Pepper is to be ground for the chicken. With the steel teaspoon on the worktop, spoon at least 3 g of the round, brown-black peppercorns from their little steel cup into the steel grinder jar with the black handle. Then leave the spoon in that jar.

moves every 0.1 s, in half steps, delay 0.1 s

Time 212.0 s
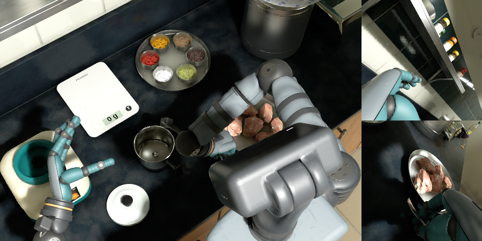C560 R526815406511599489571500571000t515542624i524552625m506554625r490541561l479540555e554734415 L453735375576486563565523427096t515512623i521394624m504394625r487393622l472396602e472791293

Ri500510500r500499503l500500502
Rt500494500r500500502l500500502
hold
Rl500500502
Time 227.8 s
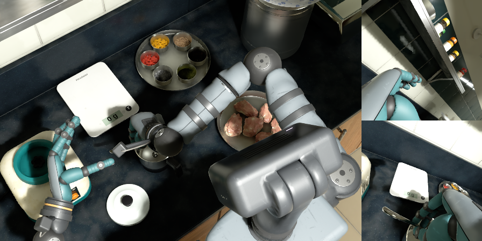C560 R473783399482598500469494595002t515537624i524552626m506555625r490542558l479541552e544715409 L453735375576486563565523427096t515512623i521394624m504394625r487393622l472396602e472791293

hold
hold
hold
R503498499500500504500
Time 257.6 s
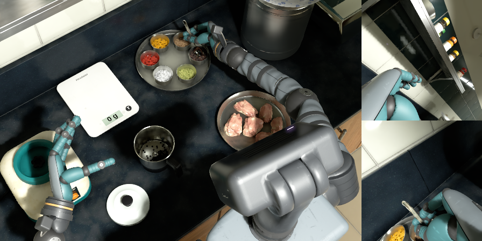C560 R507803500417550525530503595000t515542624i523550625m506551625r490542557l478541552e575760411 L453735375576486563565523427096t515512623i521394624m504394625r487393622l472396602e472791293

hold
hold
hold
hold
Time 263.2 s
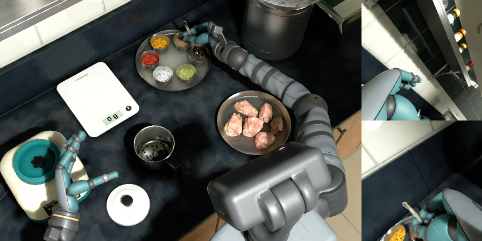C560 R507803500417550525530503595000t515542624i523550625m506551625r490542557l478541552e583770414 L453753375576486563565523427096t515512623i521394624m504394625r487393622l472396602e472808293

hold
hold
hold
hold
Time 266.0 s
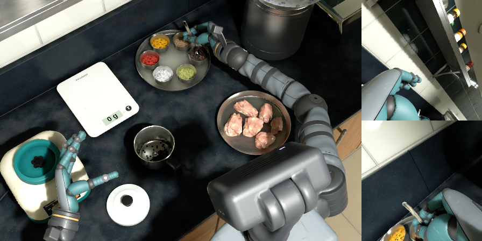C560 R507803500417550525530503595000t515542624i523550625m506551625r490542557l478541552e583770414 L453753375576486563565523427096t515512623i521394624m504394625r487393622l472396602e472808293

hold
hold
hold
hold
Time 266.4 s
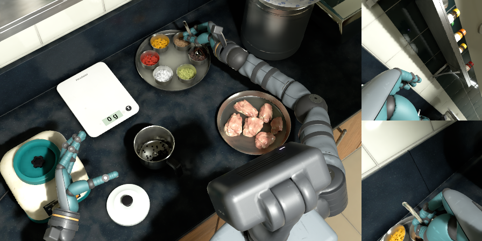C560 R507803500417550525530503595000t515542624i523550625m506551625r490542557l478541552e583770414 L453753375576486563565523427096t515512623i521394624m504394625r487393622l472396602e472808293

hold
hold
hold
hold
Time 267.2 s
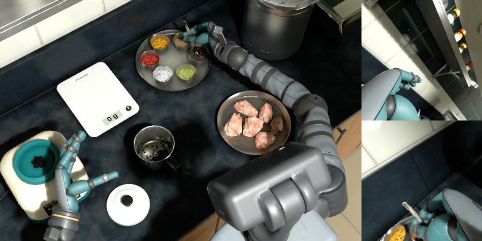C560 R507803500417550525530503595000t515542624i523550625m506551625r490542557l478541552e583770414 L453753375576486563565523427096t515512623i521394624m504394625r487393622l472396602e472808293

hold
hold
hold
hold
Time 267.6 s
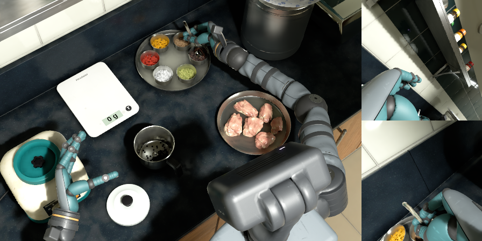C560 R507803500417550525530503595000t515542624i523550625m506551625r490542557l478541552e583770414 L453753375576486563565523427096t515512623i521394624m504394625r487393622l472396602e472808293

hold
R499498497501500498500
R497496496501498498500
R496492495502496496500
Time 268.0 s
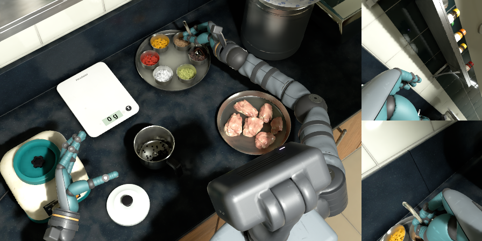C560 R506803500417551524530503595000t515542624i523550625m506551625r490542557l478541552e583770414 L453753375576486563565523427096t515512623i521394624m504394625r487393622l472396602e472808293

R495490497503496495500
R491490495502494492500
R488492493500490491500
R489492492499488488500
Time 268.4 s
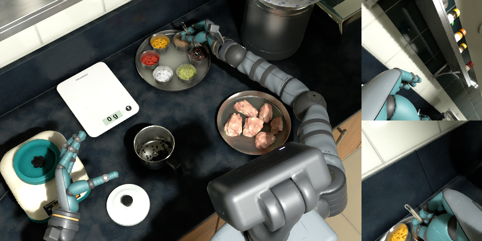C560 R504801500419555521525500597000t515542624i523550625m506551625r490542557l478541552e581767415 L453753375576486563565523427096t515512623i521394624m504394625r487393622l472396602e472808293

R489494490500486487500
R489500487499486486500
R487502486497484485500
R488502485498482483500
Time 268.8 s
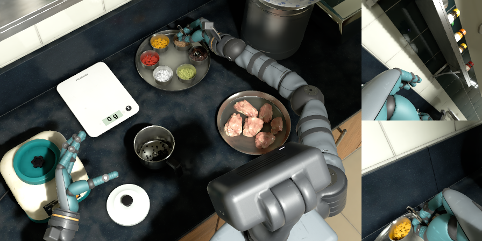C560 R502801498424564511514500599000t515542624i523550625m506551625r490542557l478541552e578763417 L453753375576486563565523427096t515512623i521394624m504394625r487393622l472396602e472808293

R491502484498482483500
R491504482499482484500
R492504480500482482500
R495506479500482482500
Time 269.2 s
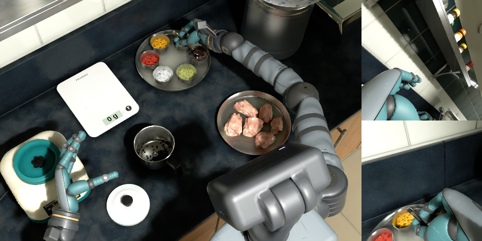C560 R500803494432573501500500600000t515542624i523550625m506551625r490542557l478541552e575761417 L453753375576486563565523427096t515512623i521394624m504394625r487393622l472396602e472808293

R495506479502482483500
R495506479502484483500
R499506481501484485500
R499508484501484485500
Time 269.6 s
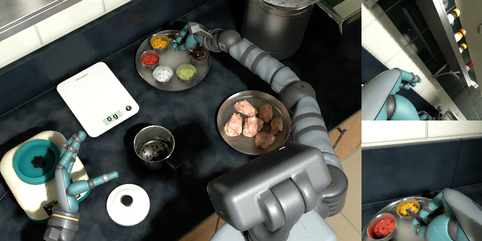C560 R499805490443582492486499599000t515542624i523550625m506551625r490542557l478541552e573760417 L453753375576486563565523427096t515512623i521394624m504394625r487393622l472396602e472808293

R499508484502486483500
R497508485502488483500
R500510487504488484500
R498512490504492484500
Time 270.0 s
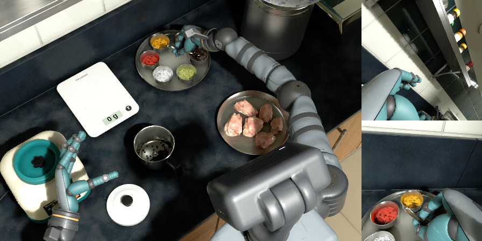C560 R499808488455589489476500597000t515542624i523550625m506551625r490542557l478541552e570759417 L453753375576486563565523427096t515512623i521394624m504394625r487393622l472396602e472808293

R496512491504496484500
R495512493503498486500
R495514493503500486500
R497512494505500487500
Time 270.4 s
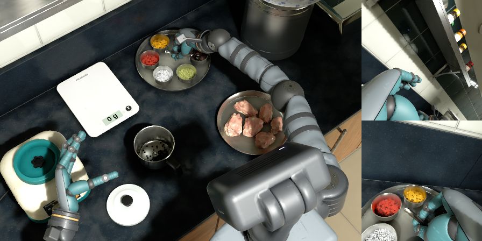C560 R498812487465593491475500597000t515542624i523550625m506551625r490542557l478541552e565759417 L453753375576486563565523427096t515512623i521394624m504394625r487393622l472396602e472808293

R497510494504500488500
R498506495502500492500
R498502495502500496500
hold
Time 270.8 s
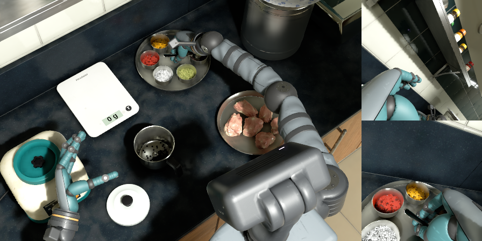C560 R497813487470595492475500597000t515542624i523550625m506551625r490542557l478541552e562759416 L453753375576486563565523427096t515512623i521394624m504394625r487393622l472396602e472808293

hold
hold
hold
hold
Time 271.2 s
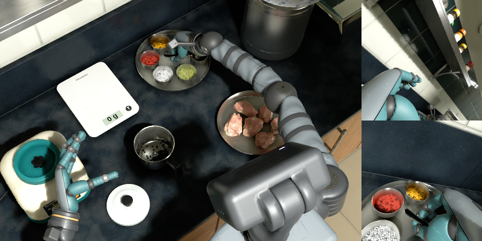C560 R497813487470595493475500597000t515542624i523550625m506551625r490542557l478541552e562759416 L453753375576486563565523427096t515512623i521394624m504394625r487393622l472396602e472808293

R505498496
hold
hold
hold
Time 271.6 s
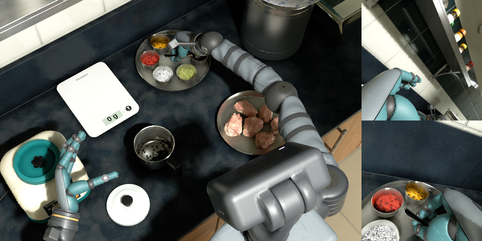C560 R498813487470595493475500597000t515542624i523550625m506551625r490542557l478541552e563759416 L453753375576486563565523427096t515512623i521394624m504394625r487393622l472396602e472808293

hold
hold
hold
hold
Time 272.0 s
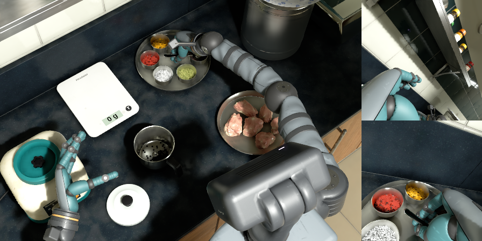C560 R498813487470595493475500597000t515542624i523550625m506551625r490542557l478541552e563759416 L453753375576486563565523427096t515512623i521394624m504394625r487393622l472396602e472808293

hold
hold
hold
hold
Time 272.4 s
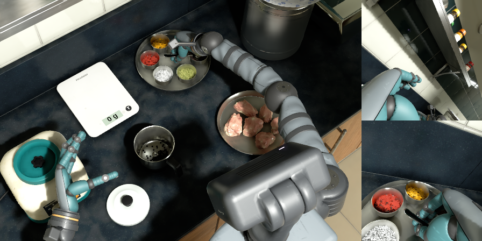C560 R498813487470595493475500597000t515542624i523550625m506551625r490542557l478541552e563759416 L453753375576486563565523427096t515512623i521394624m504394625r487393622l472396602e472808293

hold
hold
hold
hold
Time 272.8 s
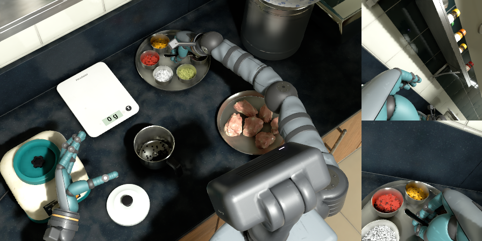C560 R498813487470595493475500597000t515542624i523550625m506551625r490542557l478541552e563759416 L453753375576486563565523427096t515512623i521394624m504394625r487393622l472396602e472808293

hold
hold
hold
hold
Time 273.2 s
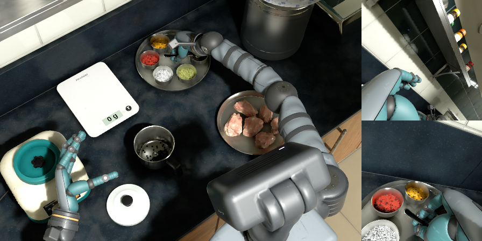C560 R498813487470595493475500597000t515542624i523550625m506551625r490542557l478541552e563759416 L453753375576486563565523427096t515512623i521394624m504394625r487393622l472396602e472808293

hold
hold
hold
hold
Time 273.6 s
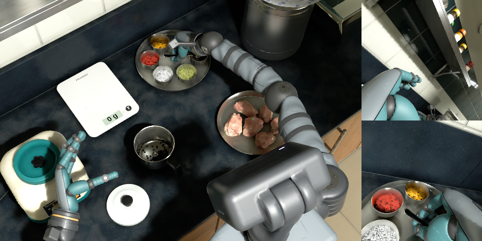C560 R498813487470595493475500597000t515542624i523550625m506551625r490542557l478541552e563759416 L453753375576486563565523427096t515512623i521394624m504394625r487393622l472396602e472808293

hold
hold
hold
hold
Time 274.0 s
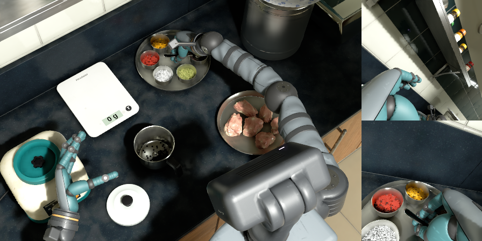C560 R498813487470595493475500597000t515542624i523550625m506551625r490542557l478541552e563759416 L453753375576486563565523427096t515512623i521394624m504394625r487393622l472396602e472808293

hold
hold
hold
hold
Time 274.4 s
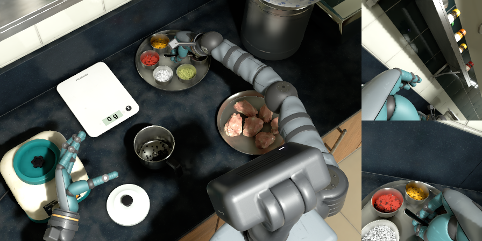C560 R498813487470595493475500597000t515542624i523550625m506551625r490542557l478541552e563759416 L453753375576486563565523427096t515512623i521394624m504394625r487393622l472396602e472808293

hold
hold
hold
hold
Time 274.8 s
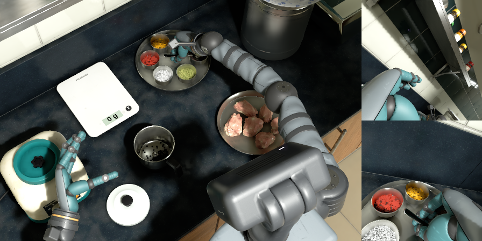C560 R498813487470595493475500597000t515542624i523550625m506551625r490542557l478541552e563759416 L453753375576486563565523427096t515512623i521394624m504394625r487393622l472396602e472808293

hold
hold
hold
hold
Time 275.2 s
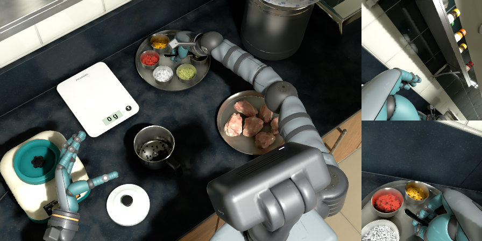C560 R498813487470595493475500597000t515542624i523550625m506551625r490542557l478541552e563759416 L453753375576486563565523427096t515512623i521394624m504394625r487393622l472396602e472808293

hold
hold
hold
hold
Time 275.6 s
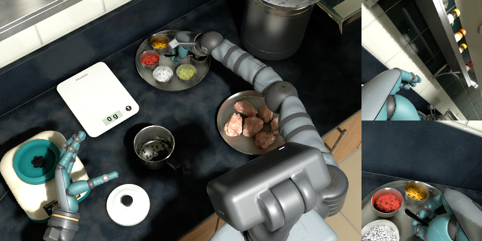C560 R498813487470595493475500597000t515542624i523550625m506551625r490542557l478541552e563759416 L453753375576486563565523427096t515512623i521394624m504394625r487393622l472396602e472808293

hold
hold
hold
hold
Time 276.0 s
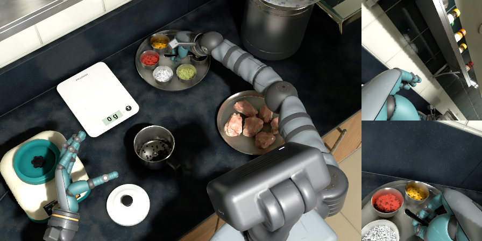C560 R498813487470595493475500597000t515542624i523550625m506551625r490542557l478541552e563759416 L453753375576486563565523427096t515512623i521394624m504394625r487393622l472396602e472808293

hold
hold
hold
hold
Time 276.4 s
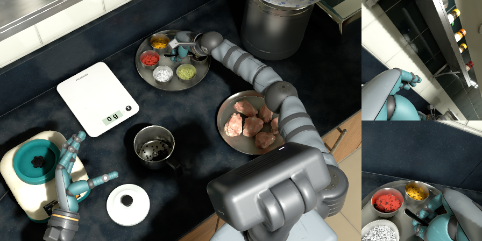C560 R498813487470595493475500597000t515542624i523550625m506551625r490542557l478541552e563759416 L453753375576486563565523427096t515512623i521394624m504394625r487393622l472396602e472808293

hold
hold
hold
hold
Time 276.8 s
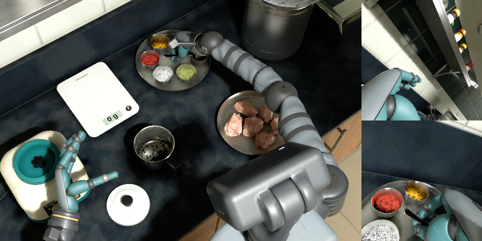C560 R498813487470595493475500597000t515542624i523550625m506551625r490542557l478541552e563759416 L453753375576486563565523427096t515512623i521394624m504394625r487393622l472396602e472808293

hold
hold
hold
hold
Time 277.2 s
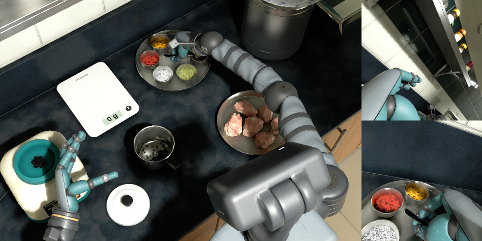C560 R498813487470595493475500597000t515542624i523550625m506551625r490542557l478541552e563759416 L453753375576486563565523427096t515512623i521394624m504394625r487393622l472396602e472808293

hold
hold
hold
hold
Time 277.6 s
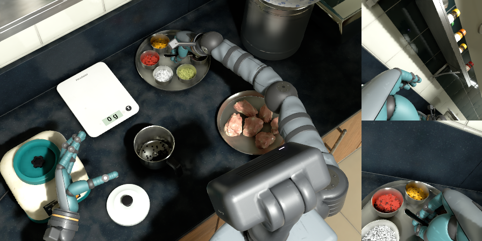C560 R498813487470595493475500597000t515542624i523550625m506551625r490542557l478541552e563759416 L453753375576486563565523427096t515512623i521394624m504394625r487393622l472396602e472808293

hold
hold
R503502495
R503506495
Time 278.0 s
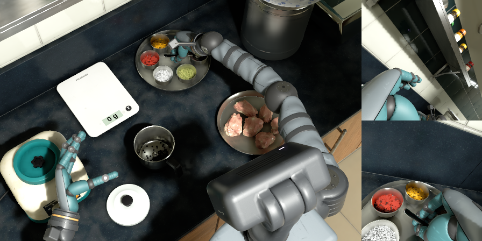C560 R498813487470595493475500597000t515542624i523550625m506551625r490542557l478541552e563759416 L453753375576486563565523427096t515512623i521394624m504394625r487393622l472396602e472808293

hold
hold
hold
hold
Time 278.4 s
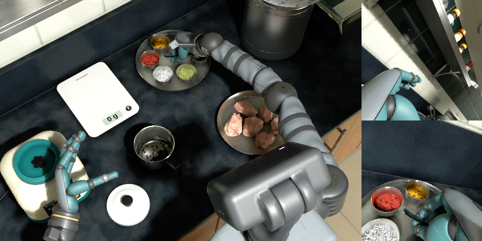C560 R498814487470595493475500597000t515542624i523550625m506551625r490542557l478541552e562759416 L453753375576486563565523427096t515512623i521394624m504394625r487393622l472396602e472808293

hold
hold
hold
Rt501503499m500499499
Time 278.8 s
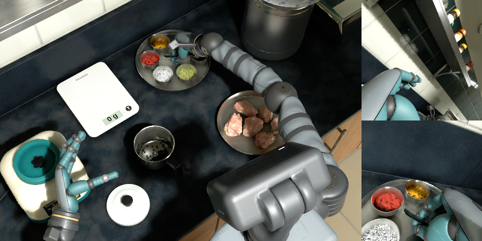C560 R498814487470595493475500597000t515542624i523550625m506551625r490542557l478541552e562759416 L453753375576486563565523427096t515512623i521394624m504394625r487393622l472396602e472808293

Rt500502499i500498499m500500499r500500501l501499501
Rr500499502
Rl501499502
hold
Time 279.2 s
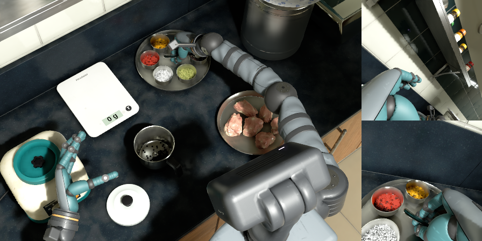C560 R498814487470595493475500597000t515541623i524550625m507552624r490541559l479540553e562759416 L453753375576486563565523427096t515512623i521394624m504394625r487393622l472396602e472808293

Rr500500501
hold
hold
hold
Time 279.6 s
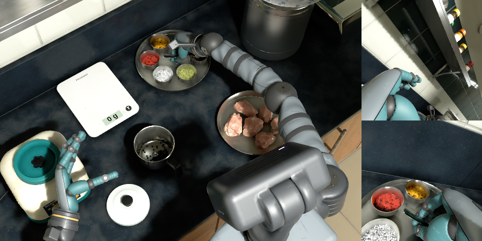C560 R498814487470595493475500597000t515541623i524550625m507552624r490541560l479540554e562759416 L453753375576486563565523427096t515512623i521394624m504394625r487393622l472396602e472808293

hold
hold
hold
hold
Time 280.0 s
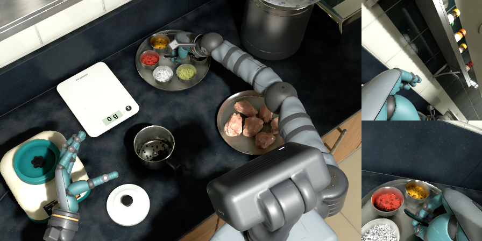C560 R498814487470595493475500597000t515541623i524550625m507552624r490541560l479540554e562759416 L453753375576486563565523427096t515512623i521394624m504394625r487393622l472396602e472808293

hold
hold
hold
hold
